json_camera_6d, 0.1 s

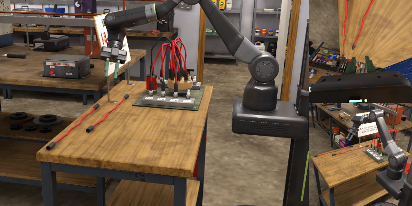R -188 -117 1662, -9 95 -31, 96 17 24, 28. Base. Camera 576, 2 -95 -30
{"arm": {"position": [-0.188, -0.117, 1.662], "rotation": [-0.279, 0.275, 0.920, 0.956, 0.166, 0.241], "gripper": 0.028}, "base": [0.000, 0.000, 0.000]}

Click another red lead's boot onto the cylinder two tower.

{"arm": {"position": [-0.213, -0.076, 1.624], "rotation": [-0.136, 0.345, 0.929, 0.983, 0.163, 0.083], "gripper": 0.028}, "base": [0.000, 0.000, 0.000]}
